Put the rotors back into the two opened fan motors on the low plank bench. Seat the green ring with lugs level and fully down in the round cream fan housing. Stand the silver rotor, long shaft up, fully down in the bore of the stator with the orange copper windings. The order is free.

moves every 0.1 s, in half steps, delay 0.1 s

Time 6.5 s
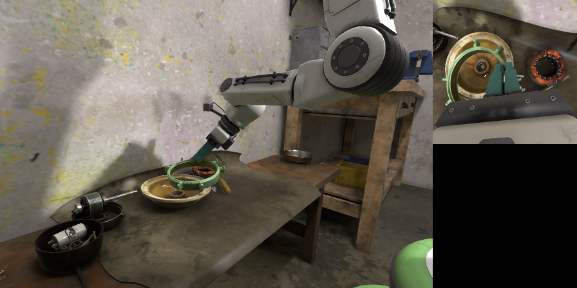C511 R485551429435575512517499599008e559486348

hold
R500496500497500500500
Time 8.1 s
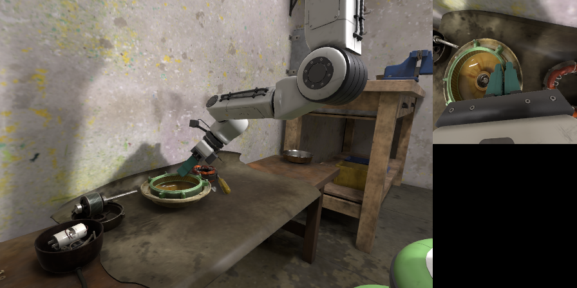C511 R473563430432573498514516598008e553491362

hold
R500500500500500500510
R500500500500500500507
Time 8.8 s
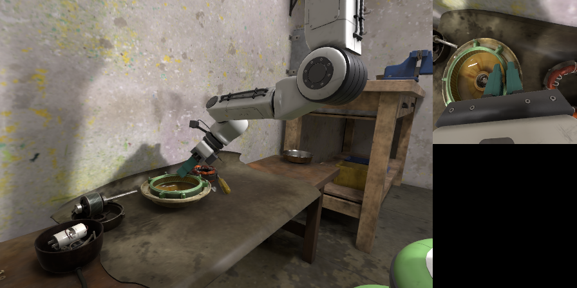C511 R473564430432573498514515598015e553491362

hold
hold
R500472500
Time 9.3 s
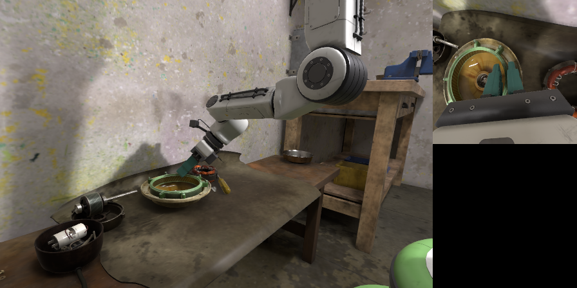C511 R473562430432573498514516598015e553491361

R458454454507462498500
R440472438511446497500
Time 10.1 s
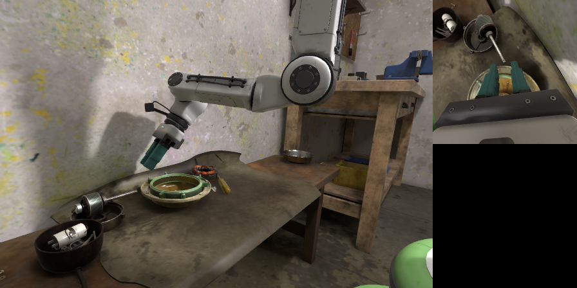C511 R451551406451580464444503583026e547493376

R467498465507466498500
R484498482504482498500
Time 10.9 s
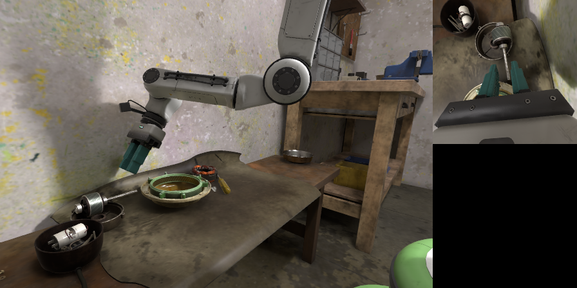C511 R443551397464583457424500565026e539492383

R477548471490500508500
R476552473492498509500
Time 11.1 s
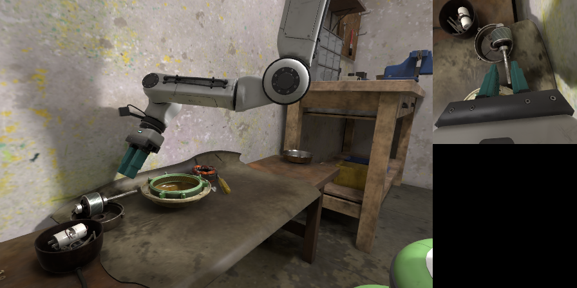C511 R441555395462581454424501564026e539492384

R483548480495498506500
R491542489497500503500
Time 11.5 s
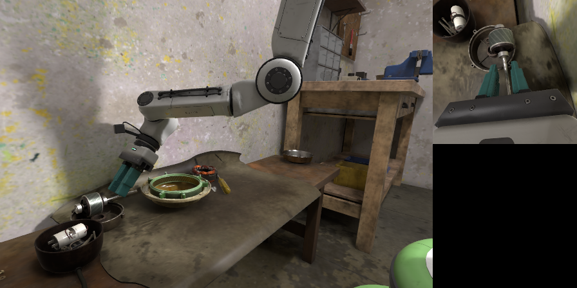C511 R438566391459577451423500564026e535492387

R500516500
hold
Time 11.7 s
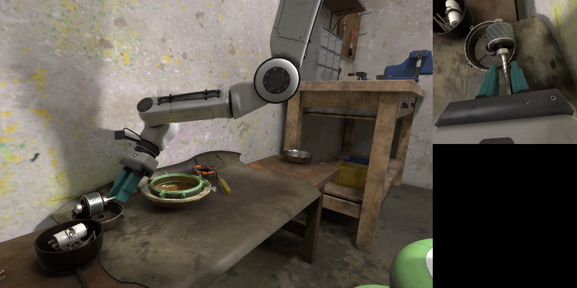C511 R438569391459577451423500564026e534492388

R500500500
R500500500500500500474
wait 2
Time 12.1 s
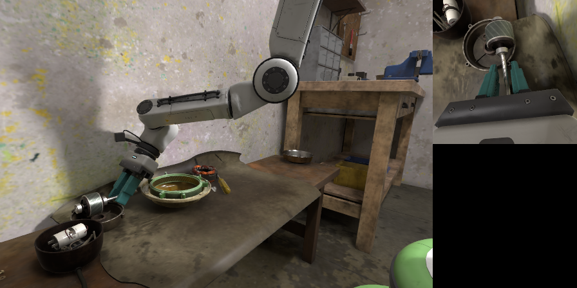C511 R438570391459577451423500564026e534492388

hold
hold
hold
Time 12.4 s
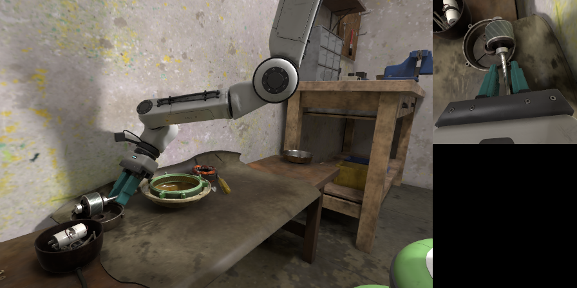C511 R438570391459577451423500564026e534491388

hold
hold
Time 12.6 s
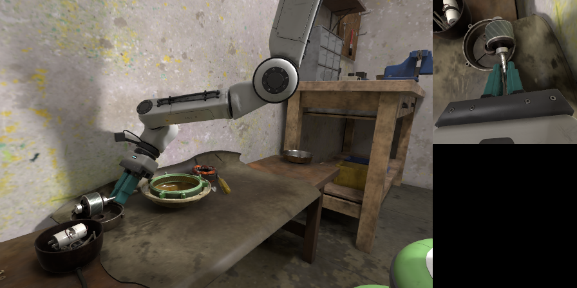C511 R438570391459577451423500564010e534492388

hold
hold
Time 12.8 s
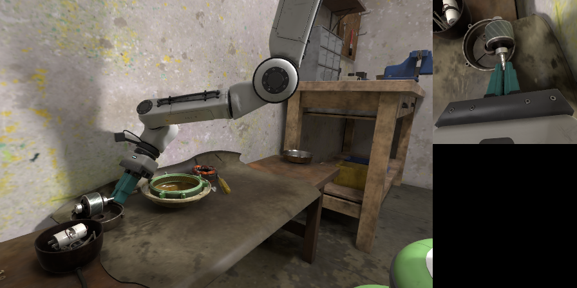C511 R438570391459577451423500564007e534492388

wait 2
R501472499
R504444498
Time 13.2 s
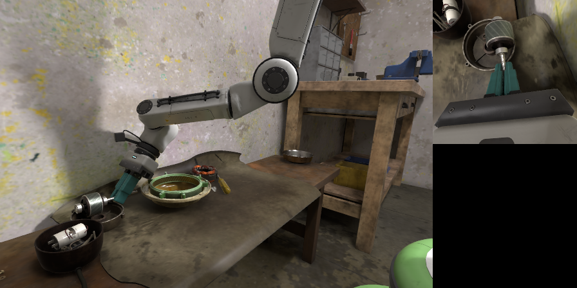C511 R438570391459577451423500564007e534492388

R504422504500496503500
R512418511504490501500
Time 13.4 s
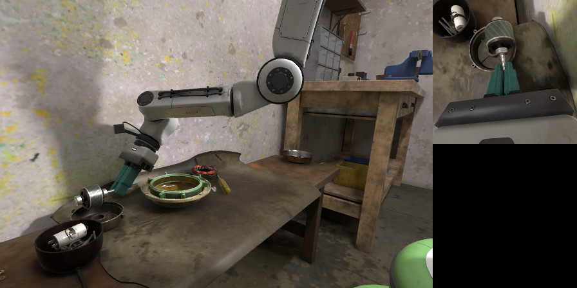C511 R438563390460577451423500563007e536492386

R520430529514478502500
R529452545523464502500
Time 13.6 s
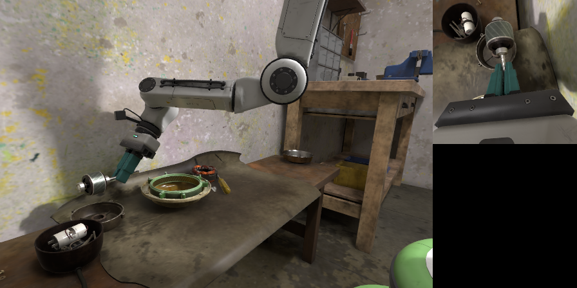C511 R440554392462579452420498559007e538492384

R533470556528456501500
R536480559530454503500
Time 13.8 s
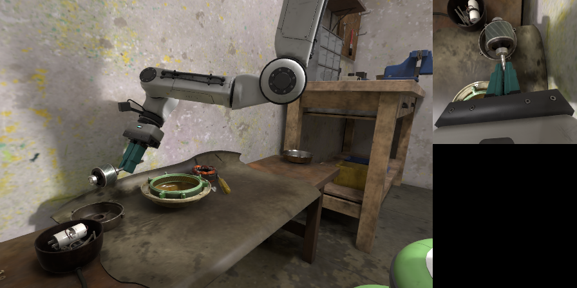C511 R443550398469584455412492546007e538492385

R537486560530454503500
R536486565531454501500
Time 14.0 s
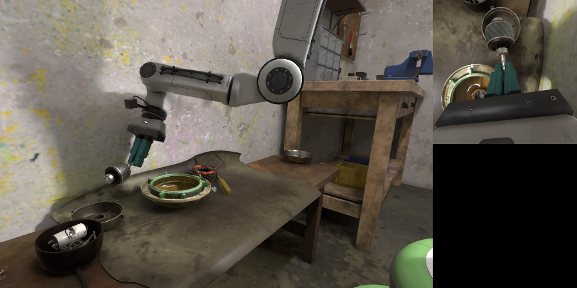C511 R447549404476589460405487529007e537492386

R535486566531454501500
R536488565531452501500
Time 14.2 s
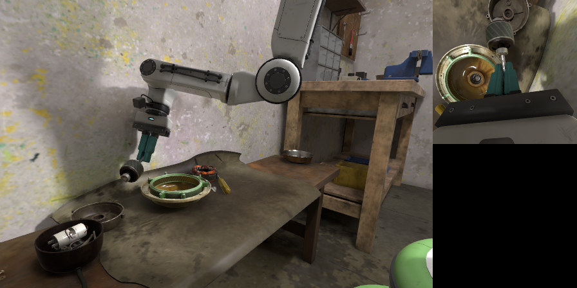C511 R451547410482593468402485511007e536492387

R536488565531452501500
R536486565531454501500
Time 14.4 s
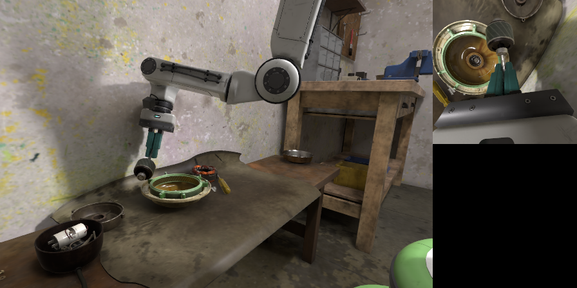C511 R455546417487596476402484492007e536492388

R536484565531454501500
R536484565531452501500
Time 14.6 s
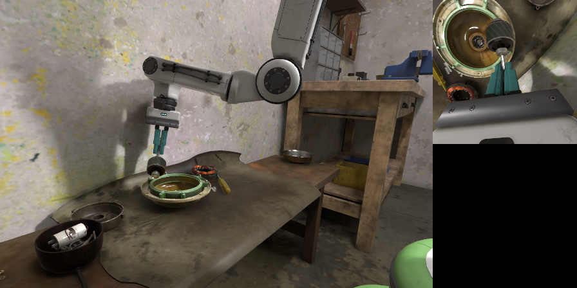C511 R459545424489598486404486474007e536492388

R533484565531452501500
R532486564530454500500
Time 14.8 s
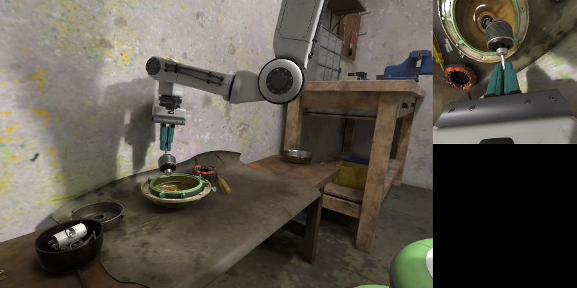C511 R462544431490599496411489456007e538492387

R528486555527460500500
R521488543521470500500
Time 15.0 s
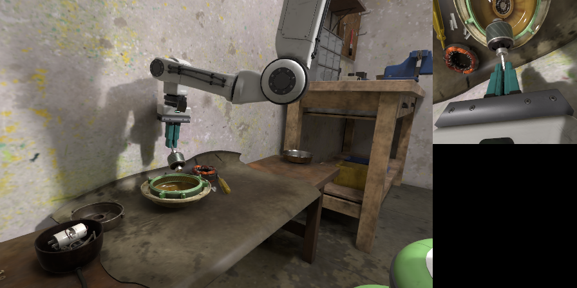C511 R465542438490599506419495441007e539492385

R513492525511484499500
R505496510504494498500
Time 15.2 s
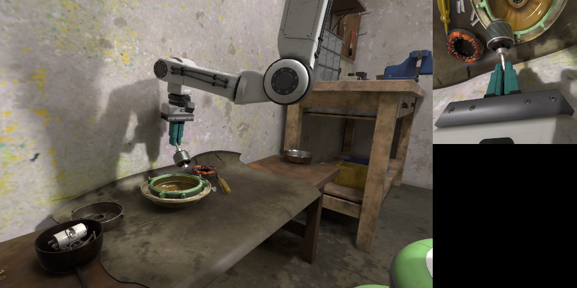C511 R467541441489599512425499434007e540493384

hold
hold
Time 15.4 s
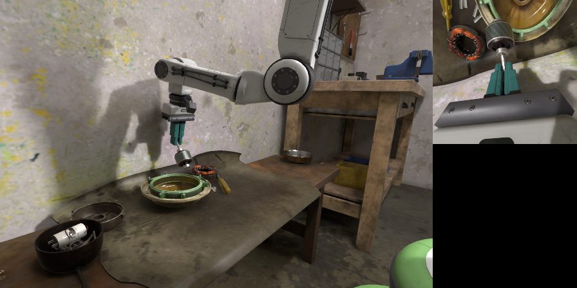C511 R468541442489599513426500433007e541493384

R513496509508500510500
R529496521518500519500
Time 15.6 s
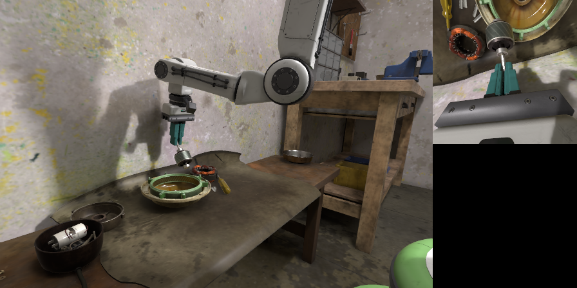C511 R467541442488598513426500433007e540493384

R538496526524500521500
R540494528527500521500
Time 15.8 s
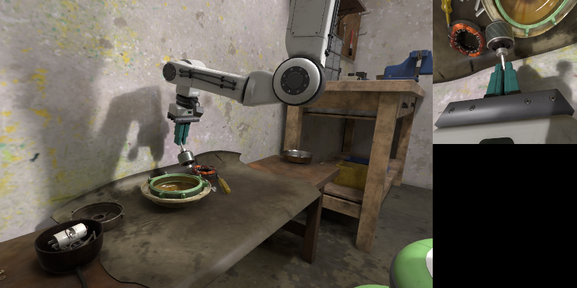C511 R471541445480596521426499433007e544493379

R540494528527500524500
R540494528527500524500
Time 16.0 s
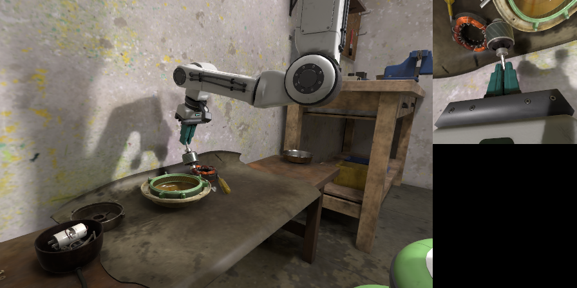C511 R475541448472591530426500433007e549493372

R541492529525500523500e531488439
R541492529527500521500
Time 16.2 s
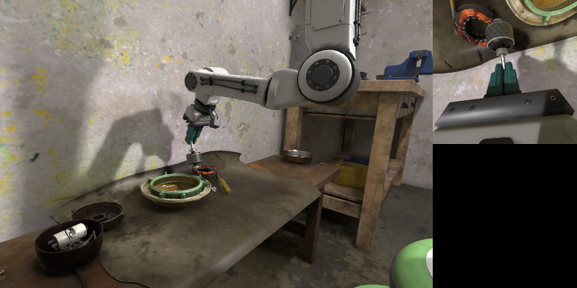C511 R479541451464585539426499433007e554492365

R540494528528502523500
R540498525525502523500
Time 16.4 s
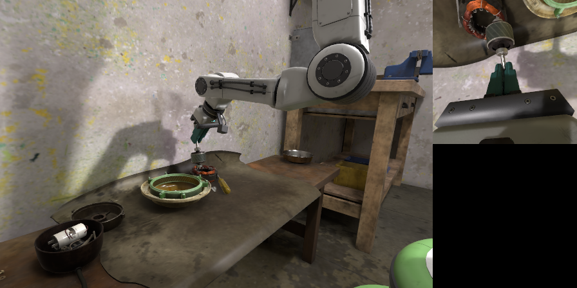C511 R483540454457577547426500433007e556490359

R532510518519500517500
R520524510512500511500
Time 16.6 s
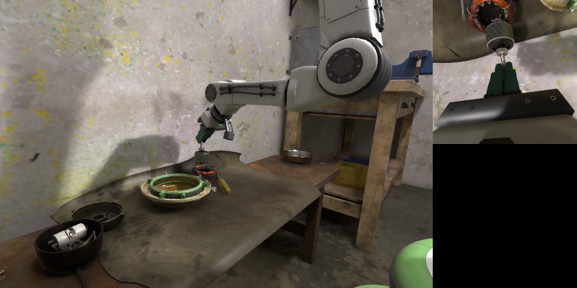C511 R486540456452571553426500433007e559489355

R510534504
R504536501501500501500
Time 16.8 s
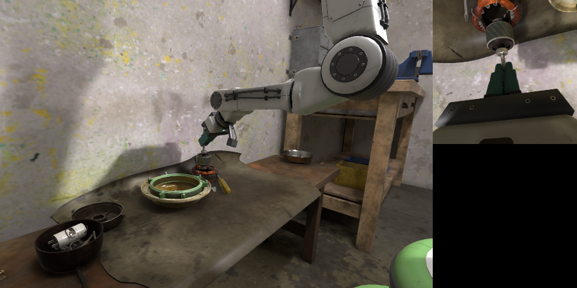C511 R489544458449565556426500433007e561488354

R500528500
R501522499
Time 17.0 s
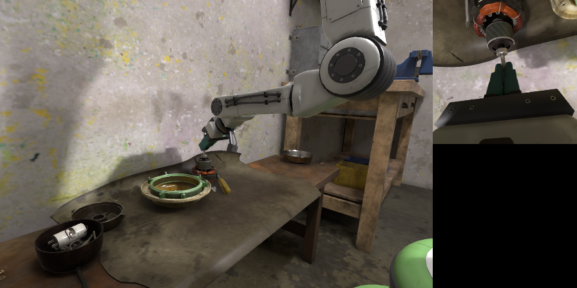C511 R489548458449565556426500433007e560488354

R500516500
R500516500
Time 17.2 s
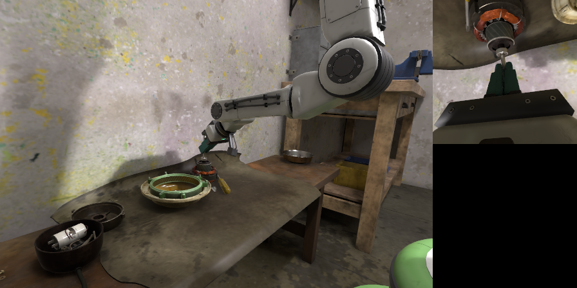C511 R489550458449565556426500433007e560489355

hold
R501502499
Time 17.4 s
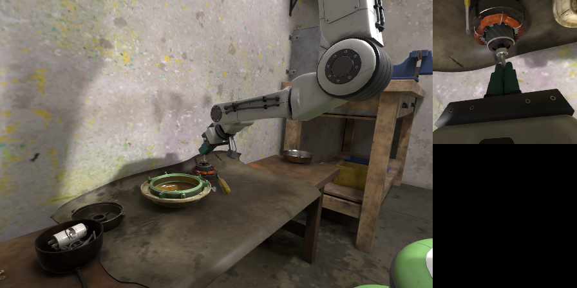C511 R489552458449565556426500433007e560489355

hold
hold
R500504500
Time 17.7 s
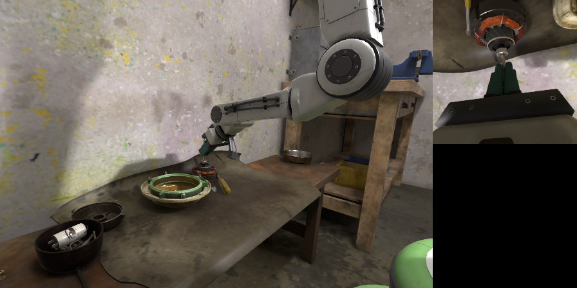C511 R489552458449565556426500433007e560489355

R500510500
hold
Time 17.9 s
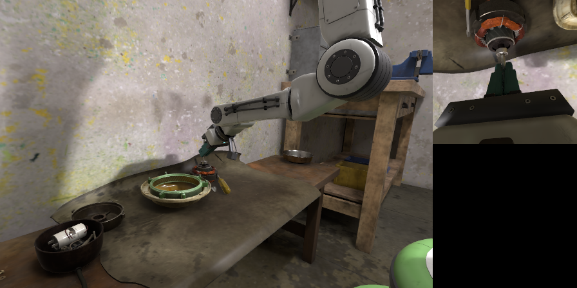C511 R489553458449565556426500433007e560489355

R500502500500500500524
hold
hold
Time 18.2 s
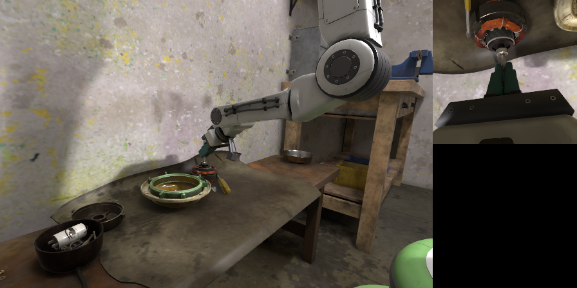C511 R489553458449565556426500433007e559489356

hold
hold
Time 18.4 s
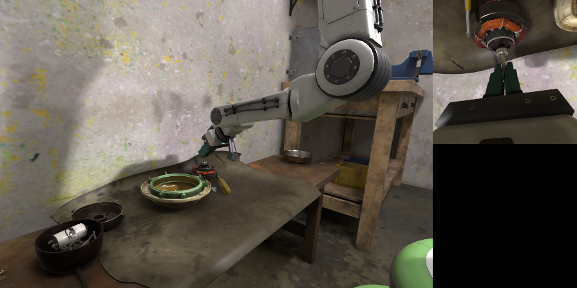C511 R489554458449565556426500433014e559489356

hold
hold
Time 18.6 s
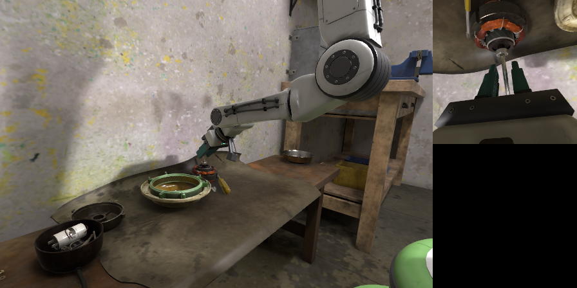C511 R489554458449565556426500433031e559489356

hold
R503498497500500500528
R512486487
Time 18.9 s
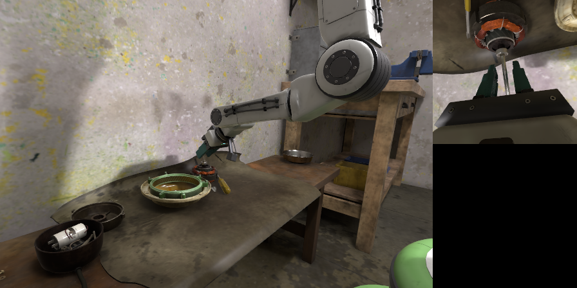C511 R489554458449565556426500433031e559489356

R524472473
R533458463
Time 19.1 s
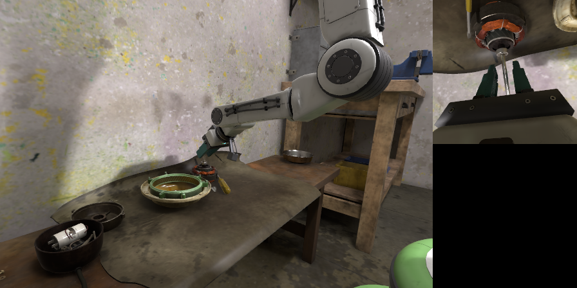C511 R490553457449565556426500433031e560488354

R539452457
R539452457
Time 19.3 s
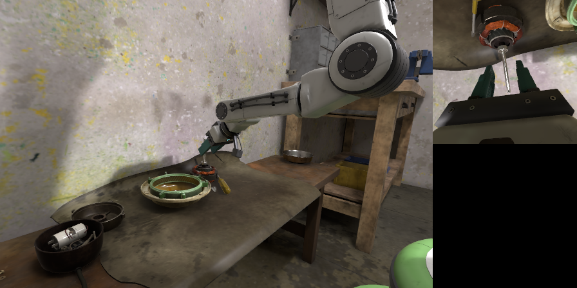C511 R494548453449565556426500433047e564486350

R536456460
R528464469
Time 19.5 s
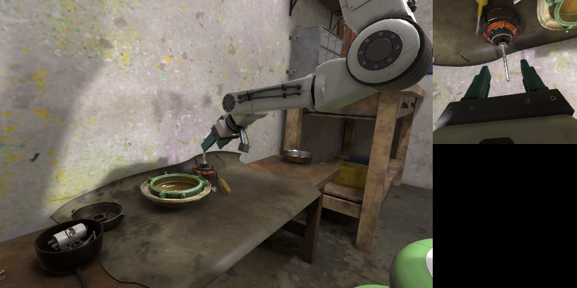C511 R498543448449565556426500433059e568483344

R520474478
R511486488
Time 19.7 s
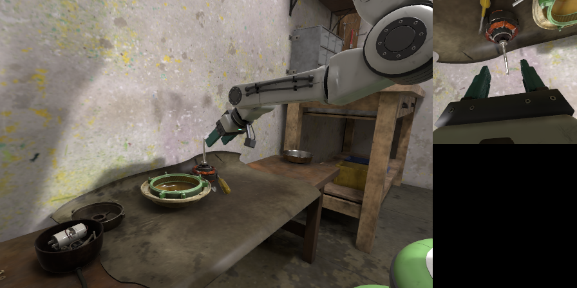C511 R501539445449565556426500433059e572481340

hold
hold
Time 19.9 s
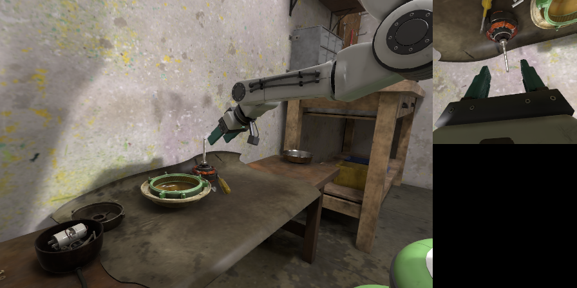C511 R502537443449565556426500433059e573479339

hold
hold
